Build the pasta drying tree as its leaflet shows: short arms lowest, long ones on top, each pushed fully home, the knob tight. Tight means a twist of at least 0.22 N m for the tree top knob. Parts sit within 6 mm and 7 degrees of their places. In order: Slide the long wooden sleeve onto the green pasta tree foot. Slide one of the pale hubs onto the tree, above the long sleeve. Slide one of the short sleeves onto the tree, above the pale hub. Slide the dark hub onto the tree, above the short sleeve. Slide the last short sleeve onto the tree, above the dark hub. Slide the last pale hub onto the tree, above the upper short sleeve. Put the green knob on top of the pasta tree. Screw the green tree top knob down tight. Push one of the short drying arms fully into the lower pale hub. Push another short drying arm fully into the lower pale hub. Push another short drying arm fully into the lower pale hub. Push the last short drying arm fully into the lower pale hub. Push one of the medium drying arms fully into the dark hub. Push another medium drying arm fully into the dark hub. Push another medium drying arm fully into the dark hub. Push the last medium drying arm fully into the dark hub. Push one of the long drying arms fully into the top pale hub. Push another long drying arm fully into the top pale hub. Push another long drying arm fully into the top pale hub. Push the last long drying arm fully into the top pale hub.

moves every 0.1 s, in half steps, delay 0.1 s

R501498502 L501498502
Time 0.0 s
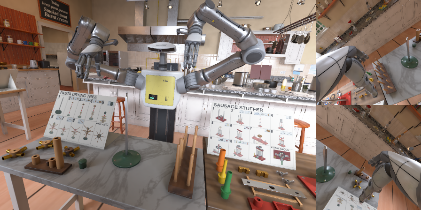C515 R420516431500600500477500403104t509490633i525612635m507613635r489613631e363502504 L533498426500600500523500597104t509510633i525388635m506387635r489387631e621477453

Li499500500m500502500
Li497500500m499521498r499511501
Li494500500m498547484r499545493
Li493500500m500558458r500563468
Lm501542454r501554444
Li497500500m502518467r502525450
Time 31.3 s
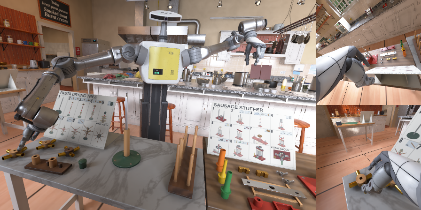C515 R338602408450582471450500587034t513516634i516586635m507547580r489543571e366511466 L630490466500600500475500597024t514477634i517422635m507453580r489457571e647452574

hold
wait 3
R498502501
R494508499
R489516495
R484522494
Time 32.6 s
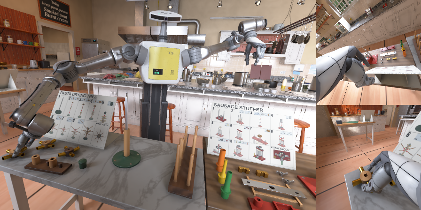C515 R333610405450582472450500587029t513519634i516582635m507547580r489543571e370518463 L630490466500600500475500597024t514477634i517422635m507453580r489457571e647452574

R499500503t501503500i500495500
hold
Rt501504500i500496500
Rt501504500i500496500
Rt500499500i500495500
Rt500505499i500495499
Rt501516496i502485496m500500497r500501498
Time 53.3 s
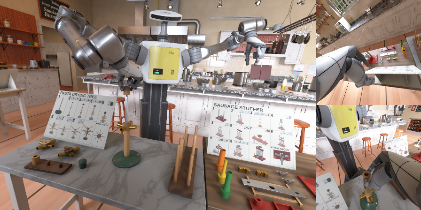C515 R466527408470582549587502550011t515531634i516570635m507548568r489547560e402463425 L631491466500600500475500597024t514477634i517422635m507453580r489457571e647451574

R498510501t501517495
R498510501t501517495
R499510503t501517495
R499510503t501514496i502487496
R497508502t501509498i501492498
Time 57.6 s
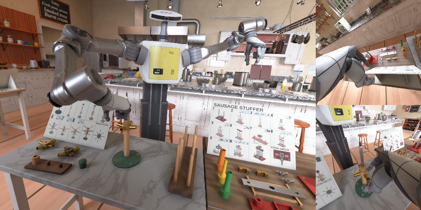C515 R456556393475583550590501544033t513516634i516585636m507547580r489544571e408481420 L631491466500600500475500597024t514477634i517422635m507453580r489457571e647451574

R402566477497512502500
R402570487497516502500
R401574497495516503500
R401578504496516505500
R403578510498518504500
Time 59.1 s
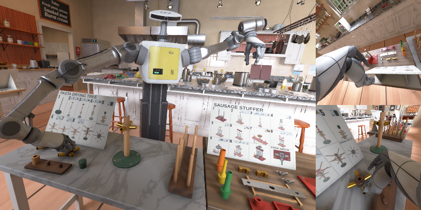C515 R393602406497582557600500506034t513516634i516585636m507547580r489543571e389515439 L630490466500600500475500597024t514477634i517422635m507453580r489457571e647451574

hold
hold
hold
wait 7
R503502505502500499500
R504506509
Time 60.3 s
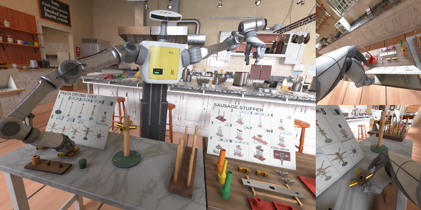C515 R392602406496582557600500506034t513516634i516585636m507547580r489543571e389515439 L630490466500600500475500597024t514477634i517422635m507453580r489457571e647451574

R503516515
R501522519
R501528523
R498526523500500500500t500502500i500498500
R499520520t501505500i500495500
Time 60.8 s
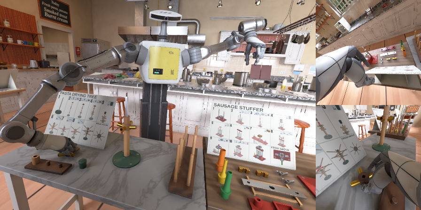C515 R393608410497582558600500506034t513516634i516585636m507547580r489543571e389518441 L630490466500600500475500597024t514477634i517422635m507453580r489457571e647451574

R499512513
R502504506i500495500
Rt501503500i500495500
Ri500495500
Rt500499500i500495500
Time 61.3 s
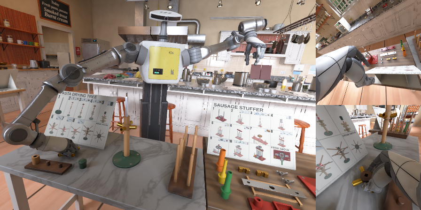C515 R393610412497582558600500506024t514521634i517577636m507547580r489543571e388520442 L630490466500600500475500597024t514477634i517422635m507453580r489457571e647451574

Ri500495500
Ri500494500
R499498503t500506500i500494499
Rt501517497i502486495m500500497r500500498
Rt502527494i503477492r500500497
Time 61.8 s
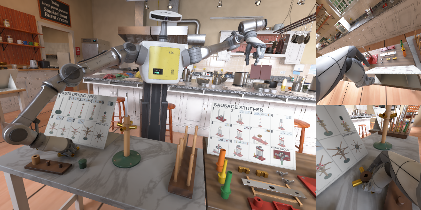C515 R393610412497582558600500506022t514521634i517573635m507547580r489543571e388520442 L630490466500600500475500597024t514477634i517422635m507453580r489457571e647451574

Rt502528493i504475491m500500496
Rt503528492i504475491m500500497r500500497
R501492502t502528492m500500497r500500497
R501486502t502527492i503474491m500500497r500500497
R501474502t502527493m500500497r500501497
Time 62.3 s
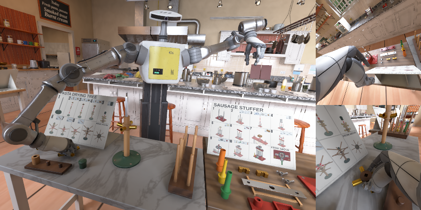C515 R393609412497582558600500506020t514523634i517572635m507547574r489544566e388518442 L630490466500600500475500597024t514477634i517422635m507453580r489457571e647451574

R504462502t502527493m500500497r500501497
R507442500501502502500t502527493m500500497r500501497
R513424498501502504500t502527492m500500497r500501497
R522404497502502506500t502527492m500500497
R529392497503502508500t502527492m500501498r500501499
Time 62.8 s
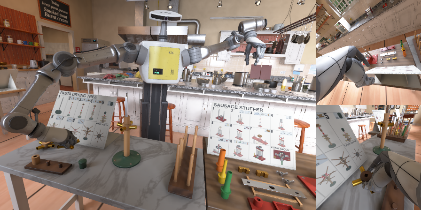C515 R395594411494581558600503506020t514523634i516572635m507547569r489545561e380501443 L630490466500600500475500597024t514477634i517422635m507453580r489457571e647451574

R535382495502502511500t502527493r500501499
R539376493502502511500t502527493m500501499e484404508
R540372492502502511500t502527493m500501499e491412508
R542374494504504509500t502527493e493422512
R544378494504504509500t502527493
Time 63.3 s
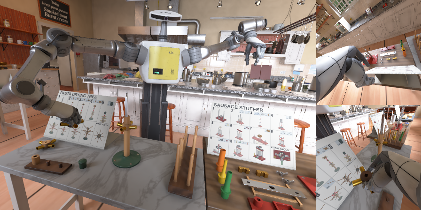C515 R404566409488580559599512504021t514523634i516572635m507549568r489546560e376481445 L630491466500600500475500597024t514477634i517422635m507453580r489457571e647451574

R549380494504504509500t501527492
R560392493503506508500t501527492
R574404496502508506500t501527492
R590418494501510504500t501527492
R601428497498512501500t501527493
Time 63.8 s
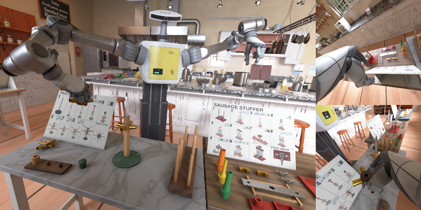C515 R419539408485578560598520500021t514523634i516572635m507549568r489546560e375467449 L630490466500600500475500597024t514477634i517422635m507453580r489457571e647451574

R610436498498514497500t501527493
R614442500497516492500t501527493
R613446503495518486500t501527492
R608452507495520482500t501527492e508486494
R596464510494518480500t501527492
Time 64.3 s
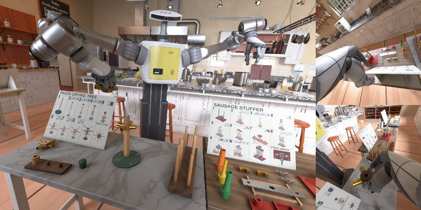C515 R451523407499581559598513485021t514523634i516572635m507549567r489546560e378461446 L631491466500600500475500597024t514477634i517422635m507453580r489457571e647451574

R582478510495518479500t501527492
R559494509496514483500t500527493
R537502504497510488500t500527493
R518508502497506492500t500527493
R507508503t500527492
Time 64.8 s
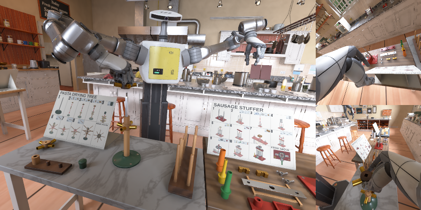C515 R466521408514582555597501475021t514523634i516572635m507549567r489546560e378461446 L631491466500600500475500597024t514477634i517422635m507453580r489457571e647451574

R499506503t500527492
Rt500527492
Rt500527492
Rt500527492
Rt500527492
Rt500527492
Rt500527492
Rt499527492
Rt499527492
Rt499527492
Rt499527492
Rt499527492
Rt499527492
R498500504t499527492
Rt499527492
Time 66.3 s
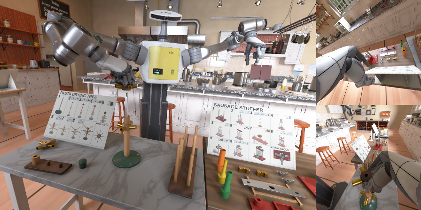C515 R466522408515582555597500474021t514523634i516572635m507549567r489546560e378462446 L631491466500600500475500597024t514477634i517422635m507453580r489457571e647451574

Rt499527492
Rt499527492
Rt499527492
R500498500t499527492
R500500500500498500500t498527492
R500504500501498497500t498527492
R503512501501496497500t498527492
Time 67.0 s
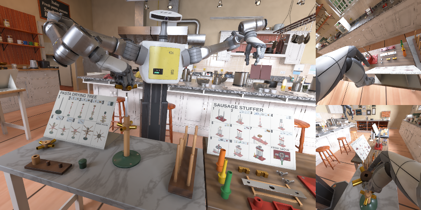C515 R466523408514582556597500475021t514523634i516572635m507549567r489546560e378462446 L631491466500600500475500597024t514477634i517422635m507453580r489457571e647451574

R501518502t498527492
R501522502t498527492
R498526501t498527492
R499528503t498527492
R499538503t498527492
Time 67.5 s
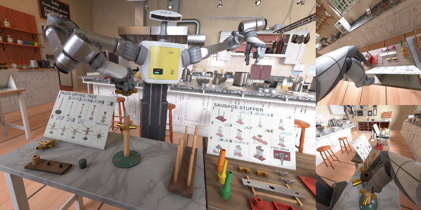C515 R466529408514582556597499476021t514523634i516572635m507549567r489546560e379465444 L631491466500600500475500597024t514477634i517422635m507453580r489457571e647451574

R498554501t498527492
R498568501t498527492
R498578501t498527492
R498574501t498527492
R498558501t497527492
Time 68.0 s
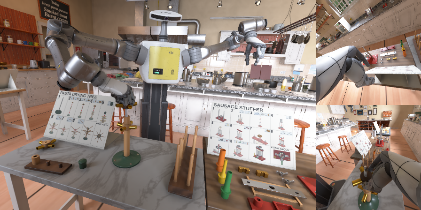C515 R466546408514581556597499476021t514523634i516572635m507549567r489546560e380472441 L631491466500600500475500597024t514477634i517422635m507453580r489457571e647451574

R498536501t497527492
R499518503t497527492
R499506503t497527492
R498500501t497527492
Rt497527492
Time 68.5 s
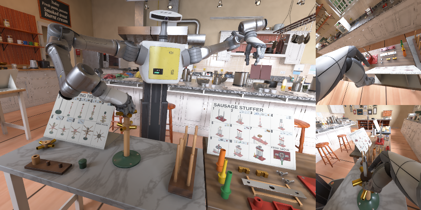C515 R466553408514582556597499476021t514523634i516572635m507549567r489546560e381476440 L631491466500600500475500597024t514477634i517422635m507453580r489457571e647451574

Rt497527492
Rt497527492
Rt498514497i503486497
Rt500499500i500499500
Ri500501500
Rt500499500
hold
Rt500499500i500501500
Rt499496500i500505500m500500501r500500501
Rt499492500i500511500m500499506r500498505
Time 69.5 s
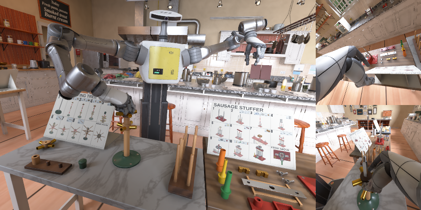C515 R466553408514582556597499476025t514521634i516575635m507549567r489546560e381476440 L631491466500600500475500597024t514477634i517422635m507453580r489457571e647451574

Rt499494500r500499506
Rt499498500m500500506r500499506
Rt500501500m500500506r500499506
Rm500499506
R500498500r500499503
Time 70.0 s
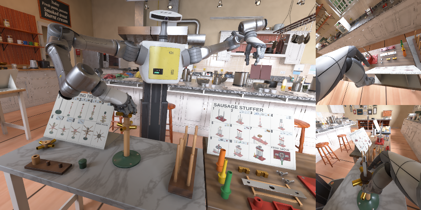C515 R466553408514582556597499476036t513515634i516586635m507548575r489544568e381476440 L631491466500600500475500597024t514477634i517422635m507453580r489457571e647451574

R499494498r500500502
R497484492m500500501
R495474486
R488472479501502497500
R478476471499506496500
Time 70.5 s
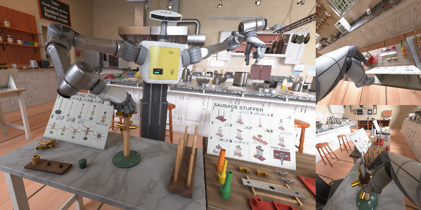C515 R465549405515582556597499476035t513515634i516586635m507547580r489544571e381475439 L631491466500600500475500597024t514477634i517422635m507453580r489457571e647451574

R464488461502512492500t500502500i500496500
R450504454504518488500t500504500i500495500e491512508
R433526451503526483500i500495500
R419548448503532479500i500497500
R407562452504536478500t500503500
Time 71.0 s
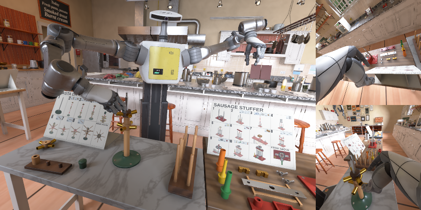C515 R456549395529579555593491464030t513518634i516582635m507547580r489544571e379477442 L631491466500600500475500597024t514477634i517422635m507453580r489457571e647451574

R400566459504536481500t500499500
R397568468505536487500t500506500i501492499m500500499r500500499
R397568476504536492500t500501500i500499500m499500500r501500500
R394566482504534495500t500504500i500497500
R392564486506534498500t500499500i500504500m500500501
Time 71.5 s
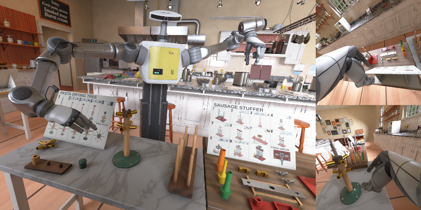C515 R432565384556570544575481437023t514522634i517576635m507547579r489544571e374491448 L630490466500600500475500597024t514477634i517422635m507453580r489457571e647451574

R391564489507534500500
R392562493506532501500t500499500r499500500
R392560501505532504500
R389554507507532510500e495532518
R389550517507530514500e493520522
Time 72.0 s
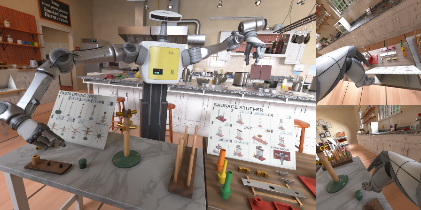C515 R404581380568567530553484417025t514522634i517580635m507547580r489544571e373504453 L630490466500600500475500597024t514477634i517422635m507453580r489457571e647451574

R388542523505530518500
R389540529505528521500
R393536531506526523500
R408532528506524523500
R425528524503520519500
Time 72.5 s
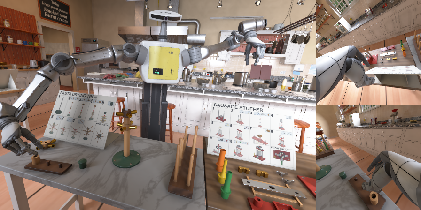C515 R373593386562577516530496405025t514522634i517580635m507547580r489544571e368507461 L630490466500600500475500597024t514477634i517422635m507453580r489457571e647451574

R447520519502514513500
R467512512501508509500
R485506506502504506500
hold
R499498503
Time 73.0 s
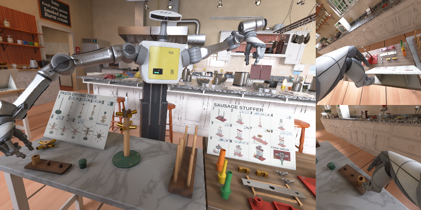C515 R362598389556582512521500402025t514522634i517580635m507547580r489544571e367508463 L630490466500600500475500597024t514477634i517422635m507453580r489457571e647451574

hold
hold
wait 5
R503496501
hold
hold
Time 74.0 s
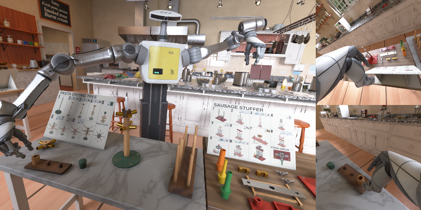C515 R362598389556582512521500402025t514522634i517580635m507547580r489544571e367508463 L630490466500600500475500597024t514477634i517422635m507453580r489457571e647451574

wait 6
R505502504
R508508504
R513516505
R517522508
R523526509499500498500
